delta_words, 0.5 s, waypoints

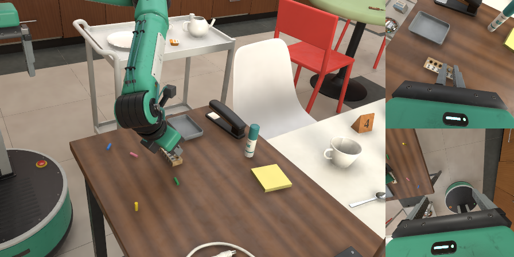R -335 328 581, 0 100 0, -85 0 -53, 110. L 2 572 700, 40 81 43, 73 0 -68, 15. Camera 1386, 5 58 81, 100 -8 0

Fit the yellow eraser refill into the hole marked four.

R right 0 L left 27 up 19 near 64 cw 16 open 3
